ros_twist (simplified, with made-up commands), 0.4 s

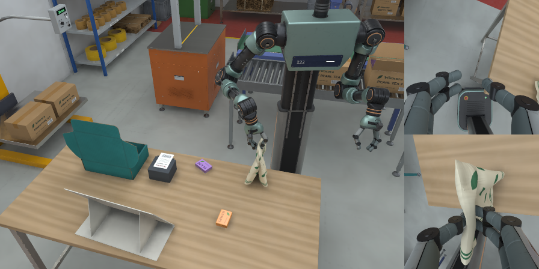R 334 -267 224, 8 29 -95, -24 -92 -30, 0, tips 0 -10 146, 12 7 147, -12 6 147. L 419 191 290, 38 -13 -91, -3 -99 14, 31, tips 0 25 145, 12 -23 147, -12 -23 147. Base. Camera 1593 -466 1297, -78 -5 -62, -3 100 -4

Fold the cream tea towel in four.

right_twist: {linear: {x: 0.074, y: 0.086, z: 0.065}, angular: {x: 0.37, y: -0.09, z: 0.00}}
right_gripper: {position: 0.000}
right_thumb: {thumb_x: 0.000, thumb_y: 0.000, thumb_z: 0.000}
right_index: {index_x: 0.000, index_y: 0.000, index_z: 0.000}
right_middle: {middle_x: 0.000, middle_y: 0.000, middle_z: 0.000}
left_twist: {linear: {x: 0.000, y: -0.001, z: 0.000}, angular: {x: 0.00, y: 0.00, z: 0.00}}
left_gripper: {position: 0.031}
left_thumb: {thumb_x: 0.000, thumb_y: 0.000, thumb_z: 0.000}
left_index: {index_x: 0.000, index_y: 0.000, index_z: 0.000}
left_middle: {middle_x: 0.000, middle_y: 0.000, middle_z: 0.000}
cmd_vel: {linear: {x: 0.000, y: 0.000}, angular: {z: 0.000}}
